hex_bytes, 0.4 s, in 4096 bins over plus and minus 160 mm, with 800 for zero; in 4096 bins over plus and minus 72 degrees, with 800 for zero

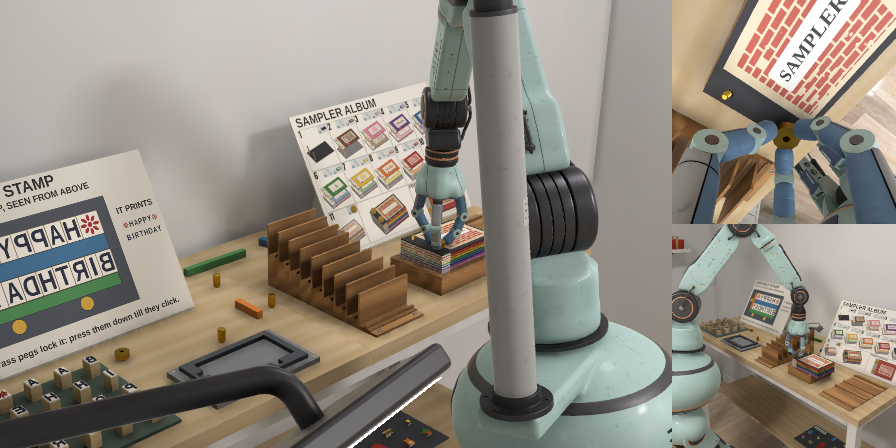R 192 723 1709, 0 100 0, 75 0 -66, 18, tips 0 -16 146, 16 9 146, -15 9 146. Base. Camera 821, 0 38 93, 100 -1 0

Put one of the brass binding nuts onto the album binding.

8047FB8068027FDB53F797F37AD8198AC84C85379380D826800800800
